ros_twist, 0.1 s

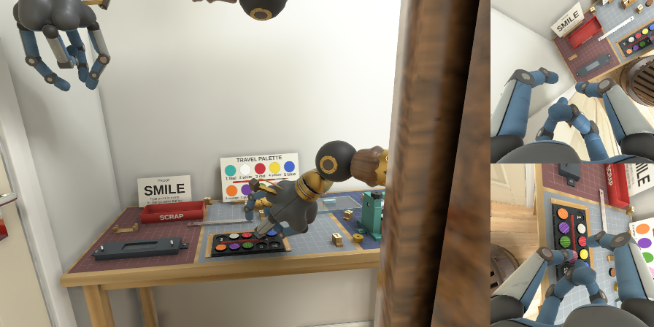R 465 55 55, 54 39 -75, 58 -81 0, 12, tips 0 -11 177, 50 0 179, -1 21 177, 26 0 113. L 542 433 448, 39 0 -92, 0 -100 0, 30, tips 0 22 179, 50 0 179, 0 -27 179, 26 0 114. Camera -128 247 402, 94 -25 -25, -27 -96 -6

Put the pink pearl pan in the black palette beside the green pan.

right_twist: {linear: {x: -0.004, y: 0.006, z: -0.038}, angular: {x: 0.00, y: 0.00, z: 0.00}}
right_gripper: {position: 0.000}
right_thumb: {thumb_x: 0.000, thumb_y: 0.000, thumb_z: 0.000}
right_index: {index_x: 0.000, index_y: 0.000, index_z: 0.000}
right_middle: {middle_x: 0.000, middle_y: 0.000, middle_z: 0.000}
right_ring: {ring_x: 0.000, ring_y: 0.000, ring_z: 0.000}
left_twist: {linear: {x: 0.000, y: 0.000, z: 0.000}, angular: {x: 0.00, y: 0.00, z: 0.00}}
left_gripper: {position: 0.029}
left_thumb: {thumb_x: 0.000, thumb_y: 0.000, thumb_z: 0.000}
left_index: {index_x: 0.000, index_y: 0.000, index_z: 0.000}
left_middle: {middle_x: 0.000, middle_y: 0.000, middle_z: 0.000}
left_ring: {ring_x: 0.000, ring_y: 0.000, ring_z: 0.000}
